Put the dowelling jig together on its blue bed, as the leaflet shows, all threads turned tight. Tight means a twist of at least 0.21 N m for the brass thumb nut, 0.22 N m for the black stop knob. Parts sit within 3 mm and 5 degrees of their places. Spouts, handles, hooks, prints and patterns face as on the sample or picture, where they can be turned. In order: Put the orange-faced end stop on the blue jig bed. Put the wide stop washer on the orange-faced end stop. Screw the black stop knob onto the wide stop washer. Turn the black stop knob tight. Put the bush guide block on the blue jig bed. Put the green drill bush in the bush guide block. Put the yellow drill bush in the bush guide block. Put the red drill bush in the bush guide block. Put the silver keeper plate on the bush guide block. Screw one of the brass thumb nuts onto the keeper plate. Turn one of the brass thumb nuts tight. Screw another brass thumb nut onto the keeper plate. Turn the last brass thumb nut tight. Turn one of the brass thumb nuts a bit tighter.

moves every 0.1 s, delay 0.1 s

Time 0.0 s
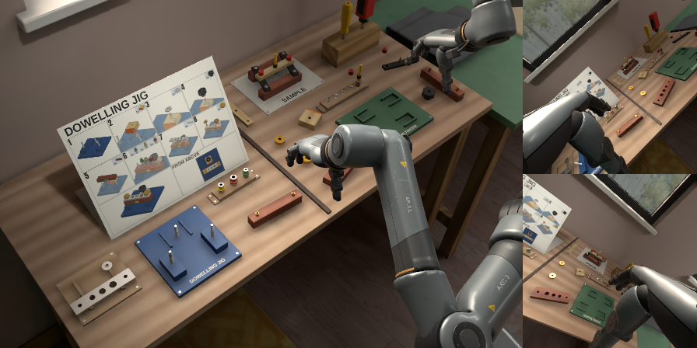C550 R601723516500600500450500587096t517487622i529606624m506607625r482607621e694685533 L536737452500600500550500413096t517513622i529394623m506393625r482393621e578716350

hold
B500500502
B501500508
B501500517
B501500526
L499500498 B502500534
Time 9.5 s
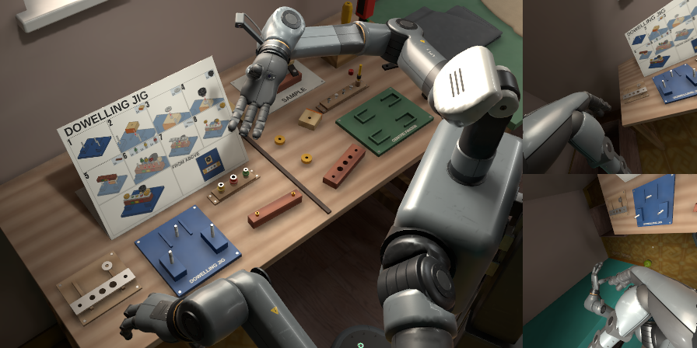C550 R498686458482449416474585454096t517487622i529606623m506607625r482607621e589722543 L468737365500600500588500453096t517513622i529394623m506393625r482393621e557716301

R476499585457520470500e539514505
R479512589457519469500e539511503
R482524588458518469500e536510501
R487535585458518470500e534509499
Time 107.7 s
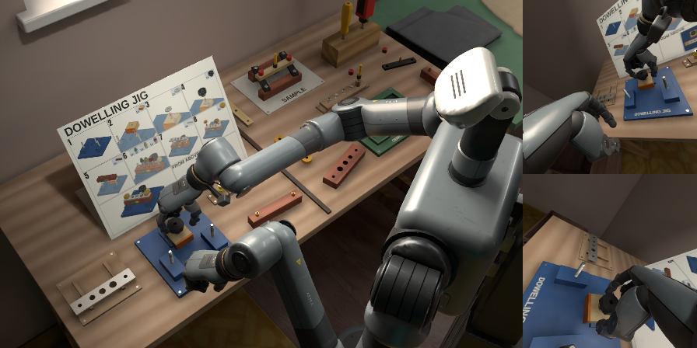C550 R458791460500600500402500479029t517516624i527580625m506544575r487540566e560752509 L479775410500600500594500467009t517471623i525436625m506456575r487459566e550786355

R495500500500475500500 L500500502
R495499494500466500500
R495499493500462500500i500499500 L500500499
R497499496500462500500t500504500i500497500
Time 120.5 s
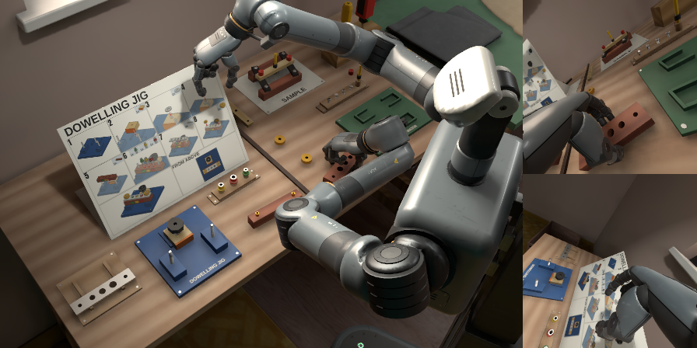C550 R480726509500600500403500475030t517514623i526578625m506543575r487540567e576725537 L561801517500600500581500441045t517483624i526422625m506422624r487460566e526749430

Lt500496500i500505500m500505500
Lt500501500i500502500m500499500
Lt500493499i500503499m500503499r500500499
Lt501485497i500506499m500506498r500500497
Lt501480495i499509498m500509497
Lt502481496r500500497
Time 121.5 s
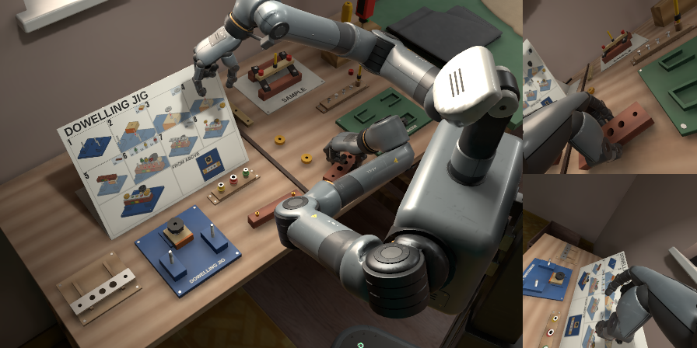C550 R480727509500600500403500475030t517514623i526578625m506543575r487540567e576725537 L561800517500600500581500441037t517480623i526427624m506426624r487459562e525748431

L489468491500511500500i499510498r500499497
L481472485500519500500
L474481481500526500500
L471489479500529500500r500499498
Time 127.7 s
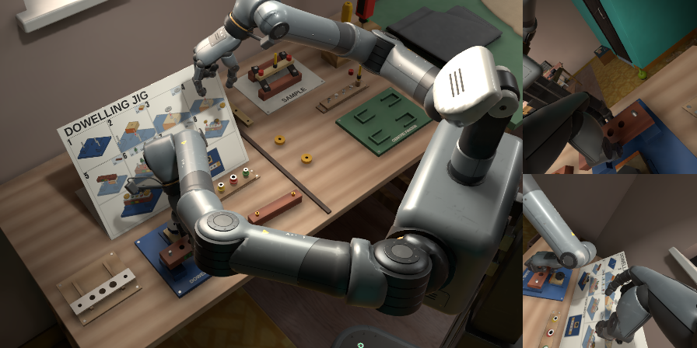C550 R480726509500600500403500475030t517514623i526578625m506543575r487540567e576725537 L466790445500600499435501576037t517480623i526427624m506427625r486457556e489713394

L500505500
L500505500
L500505500e500498501
L500504500
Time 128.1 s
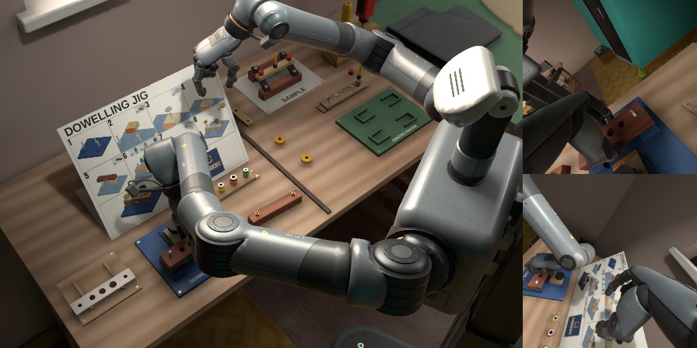C550 R480726509500600500403500475030t517514623i526578625m506543575r487540567e576725537 L466792445500600499435500576037t517480623i526427624m506427625r486457556e489714394

L500502500
hold
hold
R502506500500501500500t500506500i499494500 Lt501490499i500505500m500505499
R504513500500502500500t500510500 L500499500t499500500i500501500m500501500
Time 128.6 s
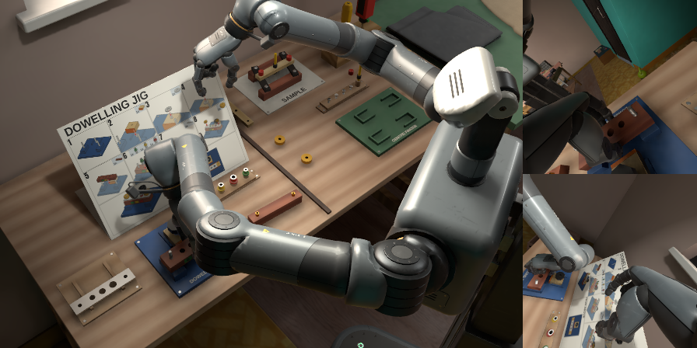C550 R480726509500600500403500475030t517514623i526578625m506543575r487540567e576725537 L466793445500600499435501576037t517480623i526427624m506427625r486457556e490714395

R507524500500503500500t500505500i499494500e515511505 Lt500501500i500499500m500499500
R510535500500504500500t500503500i499494500 Lt500501500i500498500m500498500
R514546499500506500500t500503500 Lt501501500i500497500m500498500
R516553498499507500500t500501500i500498499 L501499500t501502500i500497500m500497500
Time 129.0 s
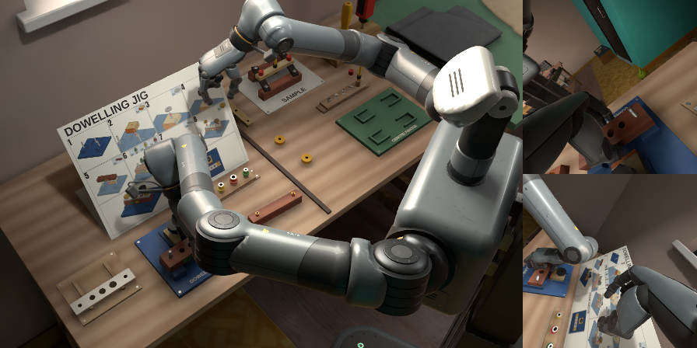C550 R483736509500600500402500479019t517522624i526570625m506543575r487540567e581730539 L466793445500600499435500576041t517482624i526425625m506425625r486457556e490713395

R517556498499507500500t500506499i499493498m500500499r500500499 L500493500t500506500i500495500m500495500r500502504
R517557498500507500500t500502500i500500499m500501500r500500501 L500485499t500502500i500499500m500498500r500501505
R517556498501507500500i500501500r500500501 L499475498500495500500r500501505
R516555498500507500500i500503501 L497468498500489500500i500501500r500501505
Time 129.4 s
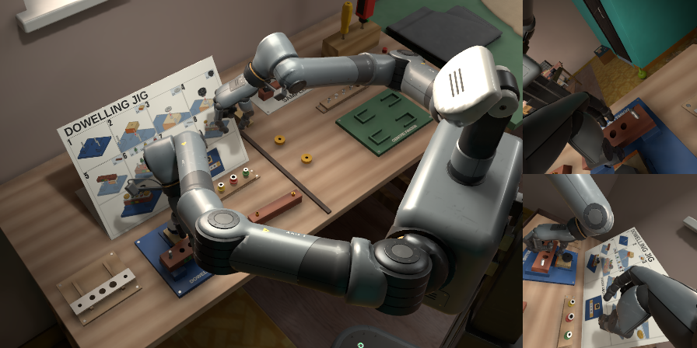C550 R490760508500600500400500490012t517526623i525564624m506544575r487540566e594742539 L466790445500600499435500576049t517486624i526421625m506421625r487458559e489712394

R514549498500506500500 L494474497500481500500r500501505
R511540498500504500500r500500499 L492485496500475500500r500501504
R506529499500502499500 L490494495500472500500e499497491
R503518500 L490499495501471500500e498497490
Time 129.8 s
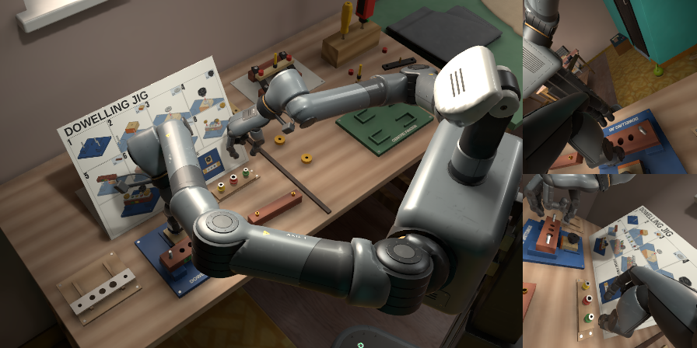C550 R496781507500600500400500499014t517525624i525567625m506544575r487540567e604751537 L464779444499600499417500556047t517485624i526422625m506421625r487459566e489708390

R501508500 L491501495501470500500
L491501495500470500500
L491501495500471500500
L491502495501471500500
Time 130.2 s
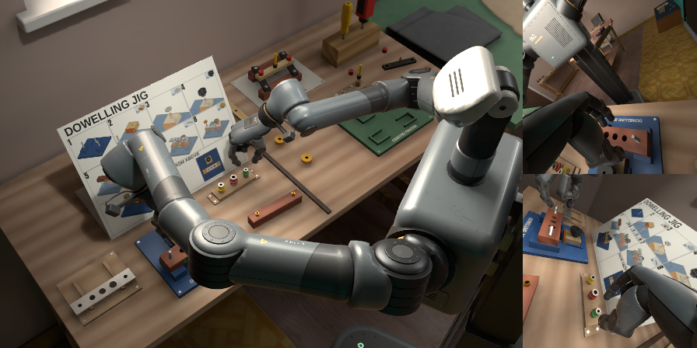C550 R497786507501600500400501499014t517525624i525567625m506544575r487540566e605753536 L459779442499600499401500515047t517485624i526422625m506421625r487460566e488708384

L491502496501471500500e499496481
L491502495501471500500
L491501495500471500500
L491501495500471500500
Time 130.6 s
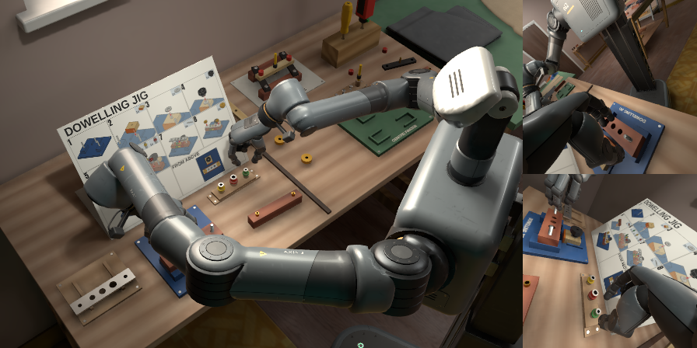C550 R497786507501600500400501499014t517525624i525567625m506544575r487540566e605753536 L455780440500600499404499471047t517485624i526422625m506421625r487460566e488707376

L491501495501471500500
L491501495501471500500e504493475
L491502495500471500500e506489477
L491501496500471500500
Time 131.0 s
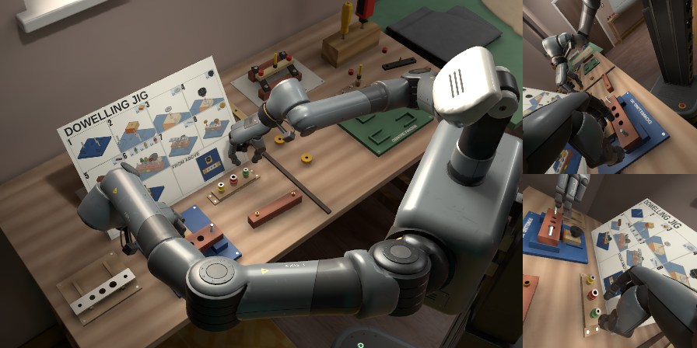C550 R497786507501600500400501499014t517525624i525567625m506544575r487540566e605752536 L451781438500600499427500432047t517485624i526422625m506421625r487460566e489706365

L492501496500471500500
L491501495501471501500
L490502494501471501500
L488502494500471500500e507488486
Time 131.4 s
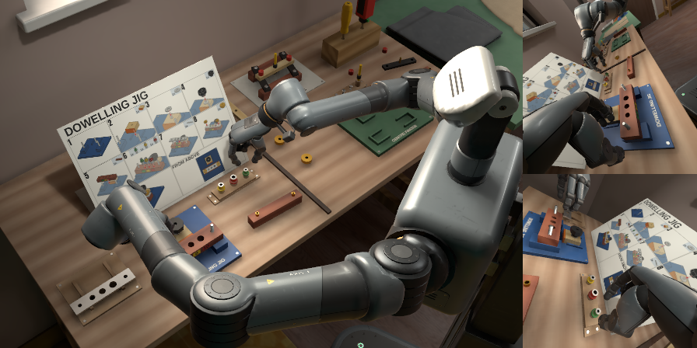C550 R497786507501600500400501499014t517525624i525567625m506544575r487540566e605753536 L447781436500600499463499407047t517485624i526422625m506421625r487460566e492702355

L486502494500471500500e507485490
L484503492500471501500e506486492
L480504490500471500500e505487496
L474504488500471500500e503486502
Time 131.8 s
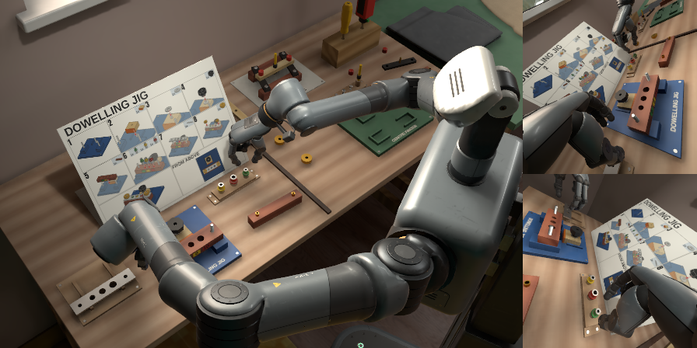C550 R497786507501600500400501499014t517525624i525567625m506544575r487540566e605752536 L441783432500600499507499400047t517485624i526422625m506422625r487460566e495696350

L466506483500471501500e500489507
L460508481500472501500e498492512
L461510482500476500500e496496516
L467511485500482500500e495499517
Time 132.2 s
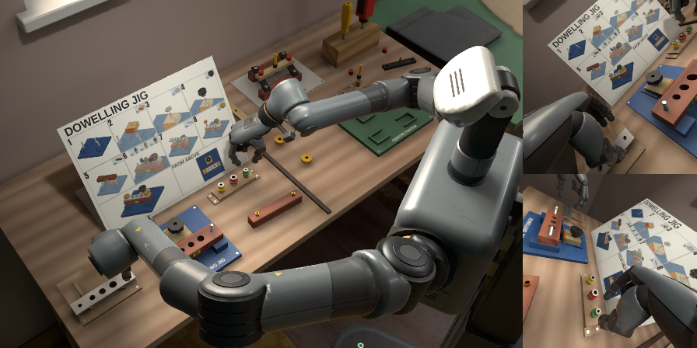C550 R497786507501600500400501499014t517525624i525567625m506544575r487540566e605752536 L428785426500600500548500412047t517485624i526422625m506422625r487460566e495692353

R500500500 L480513490500489501500e495503513
L491513495500495501500e497504508
L498508498
L499502500
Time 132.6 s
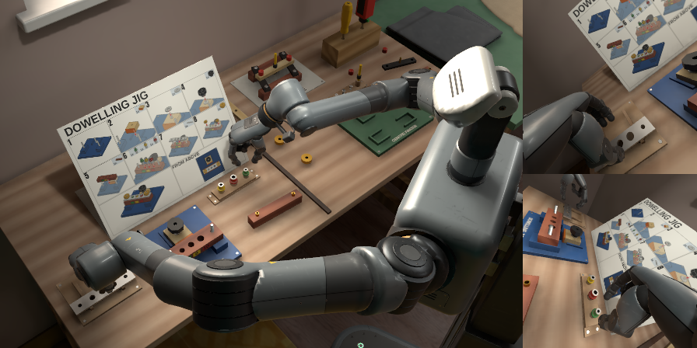C550 R497786507501600500400501499014t517525624i525567625m506544575r487540566e605753536 L418791421500600500563500423047t517485624i526422625m506422625r487460566e493693358

hold
hold
R499505501
R498511501 L501500500
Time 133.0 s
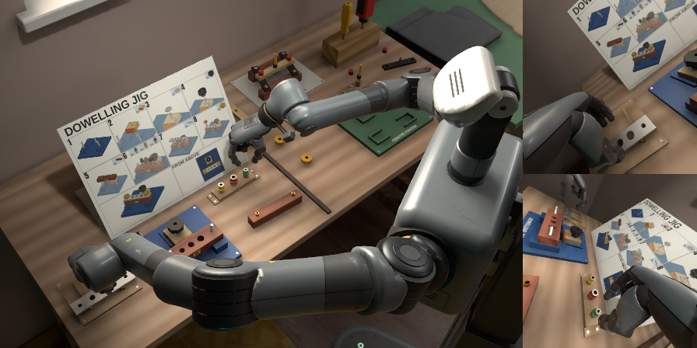C550 R497786507501600500400501499014t517525624i525567625m506544575r487540566e605753536 L418791421500600500563500423047t517485624i526422625m506422625r487460566e492693359

R498516501500500501500
R499518501t500503500i500498500
R500516500t501504499i500497499m500499499
R500512499t500502500i500498500m500499500
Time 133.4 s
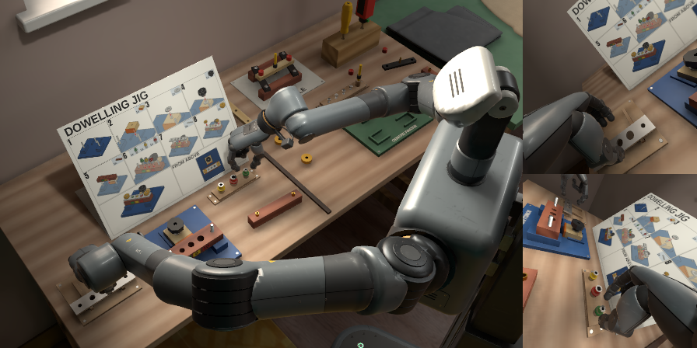C550 R496793507500600500400500499012t517527624i525566625m506544575r487540566e606755535 L418791421500600500563500423047t517485624i526422625m506422625r487460566e493693359

R500507500t500504500i500496500
R500503500
Rt500504500i500496500
Rt500504500i500496500
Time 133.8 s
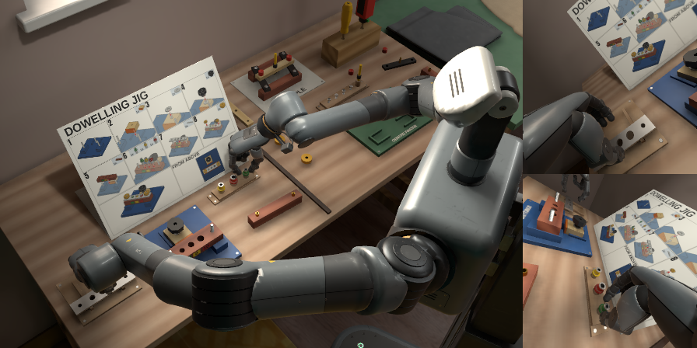C550 R496796507500600500400500499006t517531623i525562625m506543575r487540566e606756534 L418791421500600500563500423047t517485624i526422625m506422625r487460566e493693359

Ri500496500
Rt500504500i500496500
Rt500502500i500495500
Rt500502499i500498499
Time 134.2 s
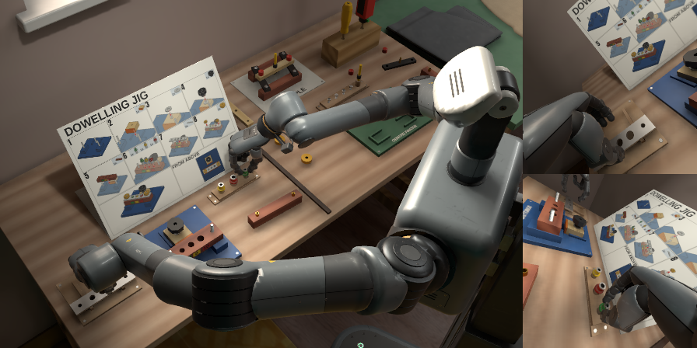C550 R496796507500600500400500499001t517534624i525559625m506543575r487540566e606756534 L418791421500600500563500423047t517485624i526422625m506422625r487460566e493693359

Rt501506498i500494497m500500498r500500498
Rt501510497i499491496m500500497r500500497
R500499500m500500497r500500497
R500494500m500500497r500500497
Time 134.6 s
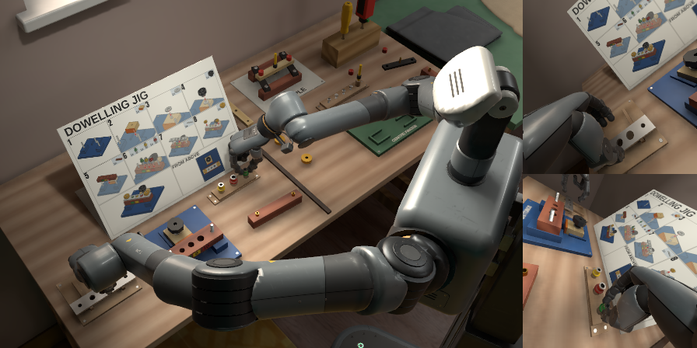C550 R496796507500600500400500499000t516535623i524557624m506543573r487540564e606756534 L418791421500600500563500423047t517485624i526422625m506422625r487460566e493693359

R500486499t502509497m500500497r500500497
R498477497t503509497m500500497r500500497
R495471492m500500497r500500497
R489476479
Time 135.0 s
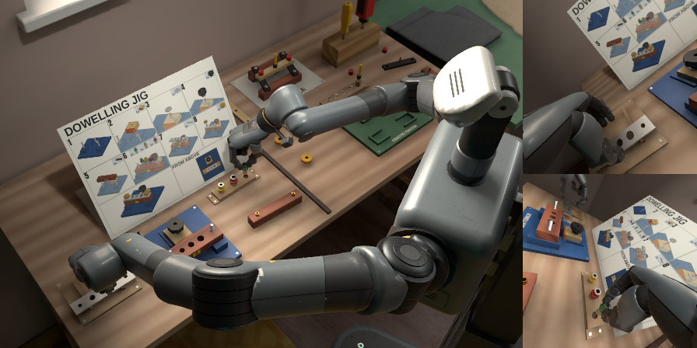C550 R496789506500600500400500499000t516535623i524557624m506543569r487540560e605755535 L418791421500600500563500423047t517485624i526422625m506422625r487460566e493693359

R483485467m500500497r500501497
R476492457
R472494449m500500497e455504481
R471495446i499491497m500501498r500501499e453501477
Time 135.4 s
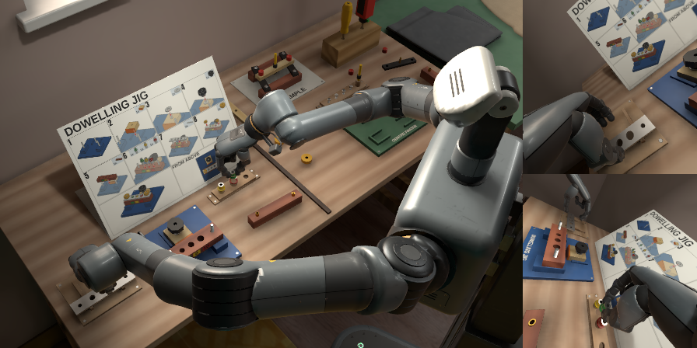C550 R487783491500600499400500499000t516535623i524557624m506544566r487541557e593755532 L418791421500600500563500423047t517485624i526422625m506422625r487460566e493693359

R471495446
R472495446
R472495447501500500500
R472495447
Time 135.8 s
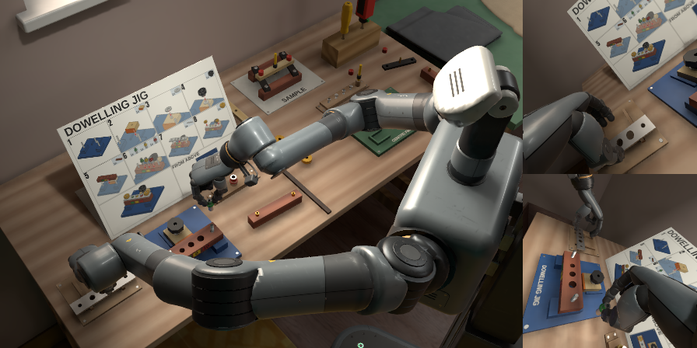C550 R474781467500600500400500499000t516535623i524557625m506544564r486542556e573756520 L418791421500600500563500423047t517485624i526422625m506422625r487460566e492693359

R473496450
R477496457
R482497467
R489502480
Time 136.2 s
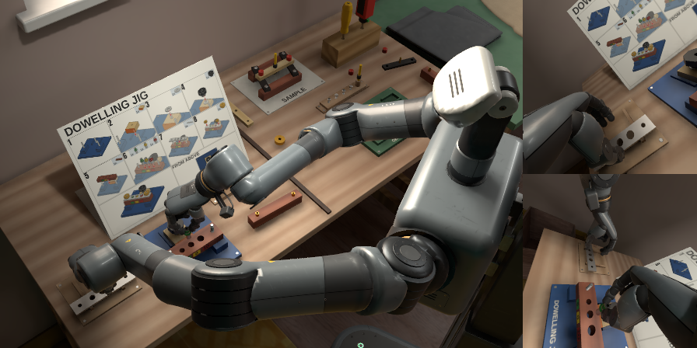C550 R463779447501600501400501499000t516535623i524557625m506544564r486542556e557752504 L418791421500600500563500423047t517485624i526422625m506422625r487460566e492693359

R495505490
R499504497
hold
hold
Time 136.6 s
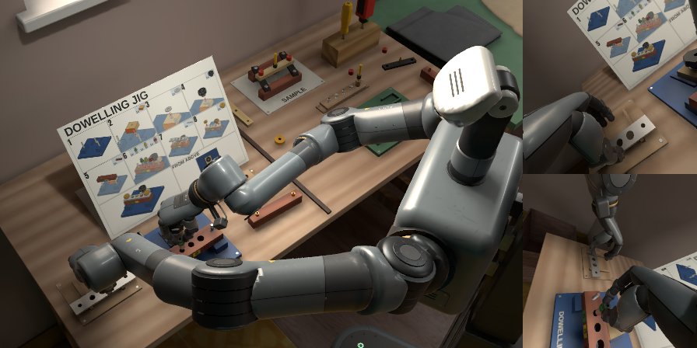C550 R461781443501600500400501500000t516535623i524557625m506544564r486542556e554751499 L418791421500600500563500423047t517485624i526422625m506422625r487460566e492693359

R500500500
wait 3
R500501500
R499502500
R499503500
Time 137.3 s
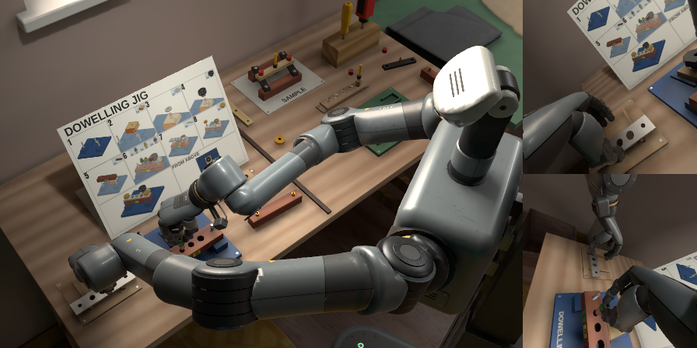C550 R461781443500600500400500500000t516535623i524557625m506544564r486542556e554752499 L418791421500600500563500423047t517485624i526422625m506422625r487460566e492693359

R499504500e500499502
R500505500e500499502
R500505501
R500505500
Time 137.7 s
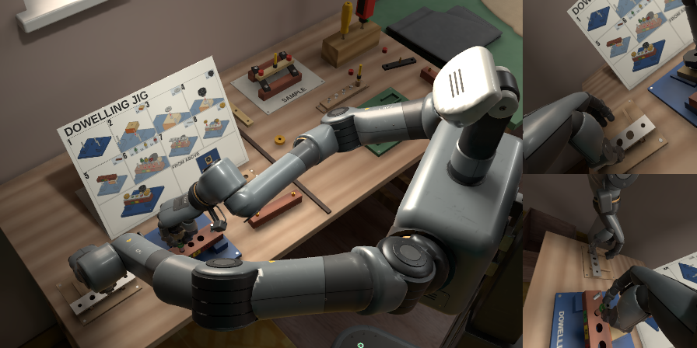C550 R461783443500600500400500499000t516535623i524557625m506544564r486542556e554751499 L418791421500600500563500423047t517485624i526422625m506422625r487460566e493693359

R500505500
R501505500
R501505500
R501505500
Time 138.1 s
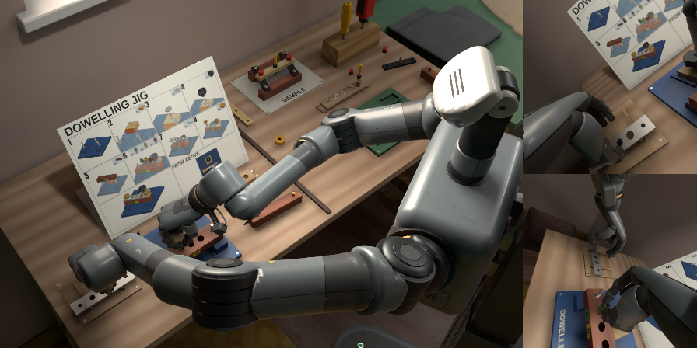C550 R461785443500600500400500499000t516535623i524557625m506544564r486542556e554752499 L418791421500600500563500423047t517485624i526422625m506422625r487460566e493693359

R501505500
R500505500
R500505501
R501504500
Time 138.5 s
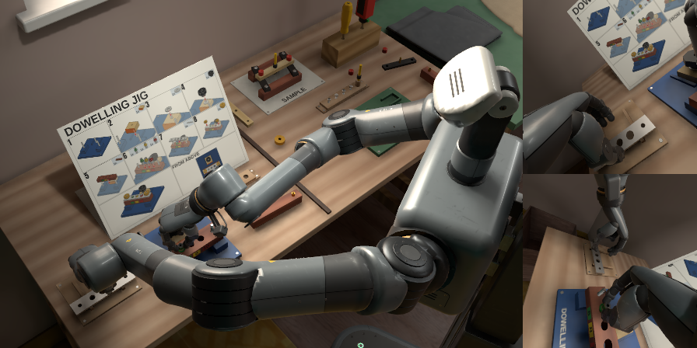C550 R461788443500600500400500499000t516535623i524557624m506544564r486542556e555753499 L418791421500600500563500423047t517485624i526422625m506422625r487460566e493693359

R501503500
R500502500
hold
hold
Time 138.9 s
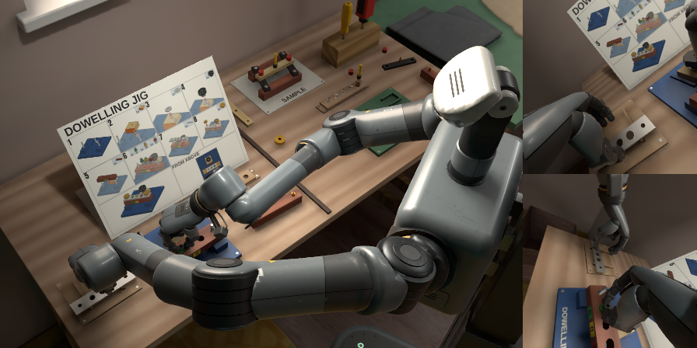C550 R461789443500600500400500499000t516535623i524557624m506544564r486542556e555754499 L418791421500600500563500423047t517485624i526422625m506422625r487460566e493693359

Rt504509498m500501499r500501500
hold
Rt502505499i500495498
R500500500t499500500i500501500m500499501r500499500
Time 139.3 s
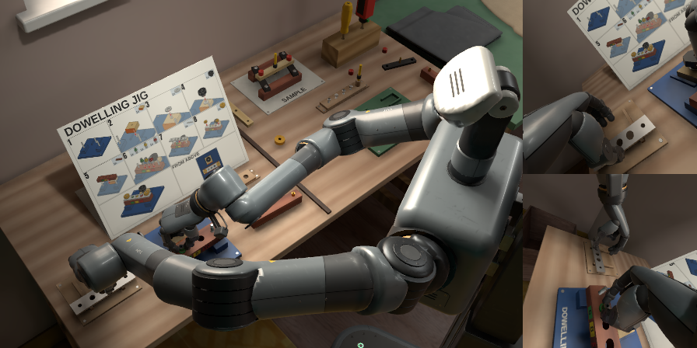C550 R461789443500600500400500499000t517535623i524557624m506545563r486543556e555754499 L418791421500600500563500423047t517485624i526422625m506422625r487460566e493693359

Rt499499500
R500500500t499499499i500501500
R500497500t500498499i500502500
R500492500t500497500i500503500
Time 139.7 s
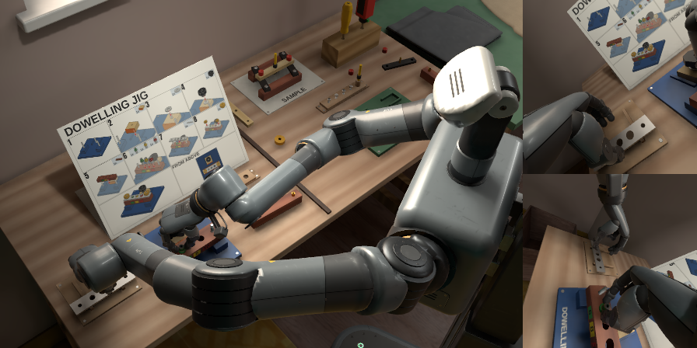C550 R461789443500600500400500499002t516533623i525558625m506544564r487542556e555754499 L418791421500600500563500423047t517485624i526422625m506422625r487460566e493693359

R501486502t500496500i500505500r500500501
R503481506t501493500i501508500m500499505r500499505
R506484515t501494500m500499507r500499505
R510492526m500499507r500499505
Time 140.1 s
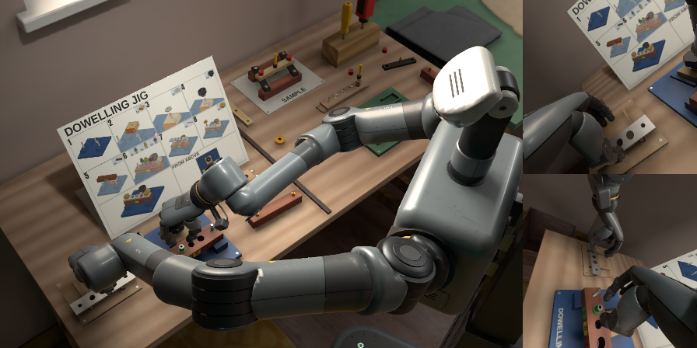C550 R462782445500600500400500499011t516527623i525565624m506543567r487541559e555752500 L418791421500600500563500423047t517485624i526422625m506422625r487460566e493693359

R515500538t500498501i500502501m500501505r500499505
R519502547m500501504r500499505e527505534
R520502553i500501500e531503536
R520502554e534502534
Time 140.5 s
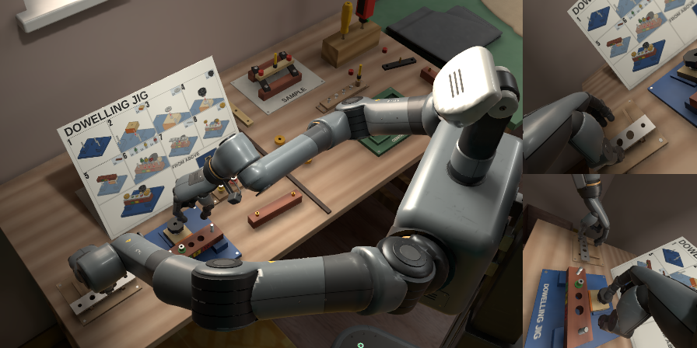C550 R469782462500600500400500499016t517524624i525569625m506544574r487540566e563754512 L418791421500600500563500423047t517485624i526422625m506422625r487460566e493693359

R521503553e535501530
R520502551500500500500e535499527
R518502546
R514503537
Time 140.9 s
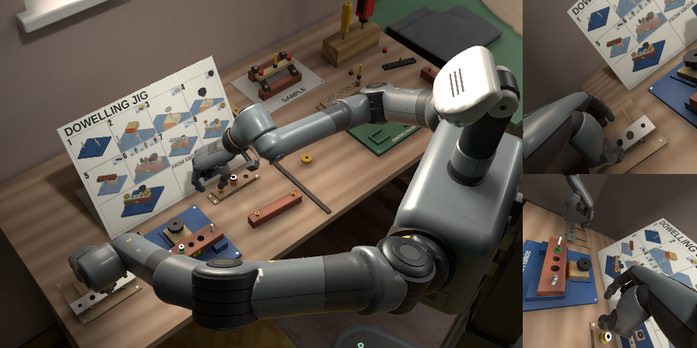C550 R477783485499600500400499499016t517524624i526569625m506544575r487540567e578755525 L418791421500600500563500423047t517485624i526422625m506422625r487460566e492693359

R509506525
R505509512
R502508505
hold
